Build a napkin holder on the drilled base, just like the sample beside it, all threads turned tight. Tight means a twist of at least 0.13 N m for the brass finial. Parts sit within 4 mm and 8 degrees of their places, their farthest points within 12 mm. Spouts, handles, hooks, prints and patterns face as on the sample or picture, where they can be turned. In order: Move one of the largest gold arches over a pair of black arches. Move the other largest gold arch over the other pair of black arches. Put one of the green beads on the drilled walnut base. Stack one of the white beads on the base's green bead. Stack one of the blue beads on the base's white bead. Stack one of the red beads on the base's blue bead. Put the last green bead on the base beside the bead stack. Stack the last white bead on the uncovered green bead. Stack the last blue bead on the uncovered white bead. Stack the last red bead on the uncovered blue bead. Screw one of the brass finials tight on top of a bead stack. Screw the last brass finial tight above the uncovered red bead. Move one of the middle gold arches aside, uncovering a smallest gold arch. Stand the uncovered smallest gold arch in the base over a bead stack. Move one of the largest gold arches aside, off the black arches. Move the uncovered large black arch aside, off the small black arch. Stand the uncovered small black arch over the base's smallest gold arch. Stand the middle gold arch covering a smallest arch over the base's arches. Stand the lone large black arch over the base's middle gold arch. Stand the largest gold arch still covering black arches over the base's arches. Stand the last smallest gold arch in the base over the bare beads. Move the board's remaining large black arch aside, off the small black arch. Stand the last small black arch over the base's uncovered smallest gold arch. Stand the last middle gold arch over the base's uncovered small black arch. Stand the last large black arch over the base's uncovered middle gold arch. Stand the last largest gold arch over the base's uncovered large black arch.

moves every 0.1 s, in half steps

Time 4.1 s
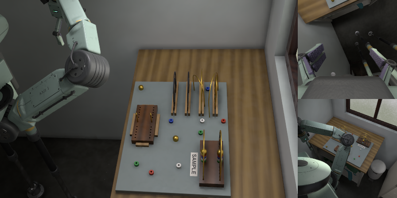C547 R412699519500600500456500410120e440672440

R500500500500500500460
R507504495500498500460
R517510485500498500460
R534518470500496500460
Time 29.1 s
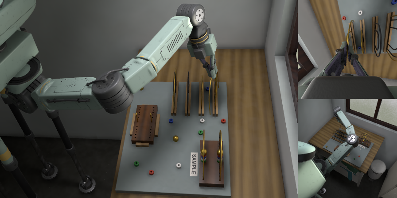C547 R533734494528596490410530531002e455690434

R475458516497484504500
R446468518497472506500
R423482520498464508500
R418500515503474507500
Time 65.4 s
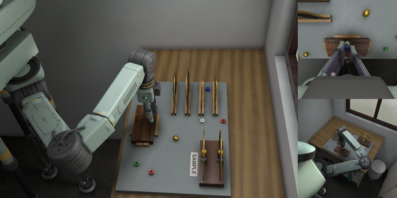C547 R475755469500600500488500401014e426705395

hold
R500500498
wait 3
R502500500
hold
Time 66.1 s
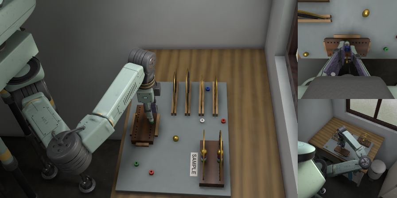C547 R475755469500600500488500401014e425705395

R500504500
hold
hold
R500502500
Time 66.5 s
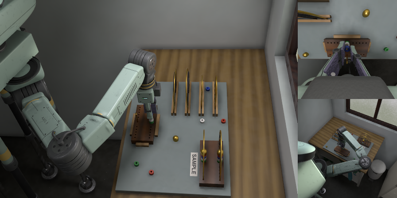C547 R476756469500600500488500401014e425705395

hold
hold
R500510500
R500518500
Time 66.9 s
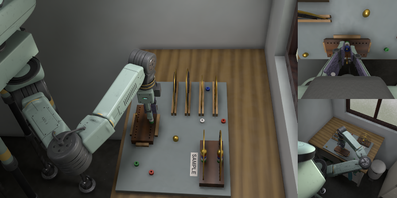C547 R476757469500600500488500401014e425706395

R500520500
R500516500500500500513
hold
hold
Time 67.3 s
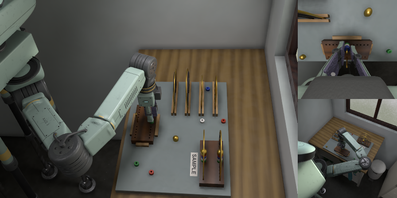C547 R476760469500600500488500401019e426707394

hold
hold
hold
R500498500
R500484500
